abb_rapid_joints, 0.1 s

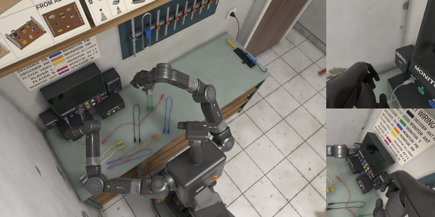R joints 149 0 -71 46 -82 99 -154, 501 59 527, 0 0 -100, 87 50 0, 8, tips 18 31 106, 18 64 108, 7 43 74, -10 40 66, -22 39 60. L joints 92 54 -57 89 34 -101 114, 653 447 199, 51 -3 -86, -6 -100 0, 19, tips 17 -23 107, 17 -71 108, 6 -43 74, -10 -40 66, -21 -39 60. Torso joints 137. Base. Camera -49 393 1604, 33 -30 -89, -58 -81 6
T_ROB_R: MoveAbsJ [149.1,-0.4,-71.1,45.8,-82.5,98.6,-154.1], vmax, fine, tool0;
T_ROB_R: g_MoveTo 8.0;
T_ROB_R: Set_thumb [17.5,30.6,106.2];
T_ROB_R: Set_index [18.0,63.8,108.0];
T_ROB_R: Set_middle [6.6,43.3,74.3];
T_ROB_R: Set_ring [-9.9,40.1,66.4];
T_ROB_R: Set_little [-21.6,39.0,59.9];
T_ROB_L: MoveAbsJ [91.6,53.7,-57.2,88.9,34.1,-101.2,113.6], vmax, fine, tool0;
T_ROB_L: g_MoveTo 19.5;
T_ROB_L: Set_thumb [16.9,-22.8,107.2];
T_ROB_L: Set_index [16.8,-71.3,107.7];
T_ROB_L: Set_middle [6.4,-43.2,73.9];
T_ROB_L: Set_ring [-9.7,-39.9,66.0];
T_ROB_L: Set_little [-21.0,-39.4,59.8];
Set_torso [136.8];
Set_base [0.0,0.0,0.0];

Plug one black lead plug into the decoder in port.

T_ROB_R: MoveAbsJ [149.1,-0.5,-71.1,45.6,-82.5,98.6,-154.3], vmax, fine, tool0;
T_ROB_R: g_MoveTo 8.4;
T_ROB_R: Set_thumb [17.6,30.9,105.9];
T_ROB_R: Set_index [18.1,63.9,108.1];
T_ROB_R: Set_middle [6.6,43.3,74.5];
T_ROB_R: Set_ring [-9.9,40.2,66.5];
T_ROB_R: Set_little [-21.3,39.1,59.5];
T_ROB_L: MoveAbsJ [89.2,64.0,-53.3,105.0,44.3,-98.5,107.7], vmax, fine, tool0;
T_ROB_L: g_MoveTo 39.9;
T_ROB_L: Set_thumb [13.8,-7.8,118.2];
T_ROB_L: Set_index [14.8,-88.3,121.7];
T_ROB_L: Set_middle [6.3,-43.4,73.6];
T_ROB_L: Set_ring [-9.7,-40.0,66.2];
T_ROB_L: Set_little [-20.7,-39.4,59.8];
Set_base [0.1,0.0,0.0];
